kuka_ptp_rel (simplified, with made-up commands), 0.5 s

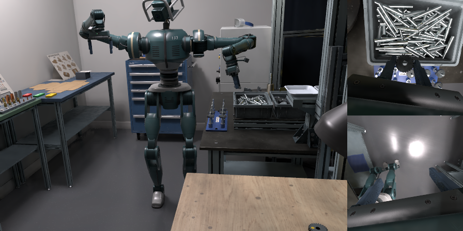R joints -1 108 31 116 -59 107 -144, 309 -368 1227, 0 0 -100, 0 -100 0, 110. L joints 70 92 -76 127 -109 87 111, 342 433 1005, 13 24 -96, 96 -28 5, 41. Torso joints 457. Base. Camera 2158 184 1410, -95 -7 -30, -6 100 -4

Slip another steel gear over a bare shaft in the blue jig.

R: PTP_REL {A1 0.03, A2 -0.37, A3 -0.18, A4 0.40, A5 -0.32, A6 -0.11, A7 0.17}
L: PTP_REL {A1 1.87, A2 -11.41, A3 -16.92, A4 2.34, A5 -5.46, A6 0.27, A7 35.36}
L: GRIP(31.2)
SET_torso({t1 2.7})
